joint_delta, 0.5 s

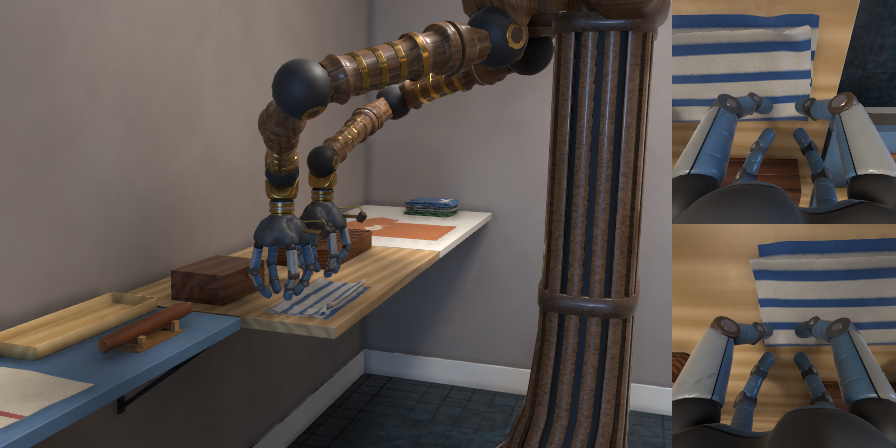R joints 25 75 -115 103 69 -70 39, 560 -10 48, 0 0 -100, 70 71 -1, 50, tips 0 -35 179, 35 0 179, 0 35 179, -34 0 179. L joints 54 78 -121 111 67 -67 21, 558 246 48, -1 0 -100, -71 70 1, 50, tips 0 35 179, 35 0 179, 0 -35 179, -34 0 179. Torso joints 463. Base. Camera -209 1913 494, 35 -92 -16, -93 -36 1

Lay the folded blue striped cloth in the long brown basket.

R491481482465483526485501t500500500i500500500m500500500r500500500 L491476481468476519507500t500500500i500500500m500500501r499500499 T501 B500500500
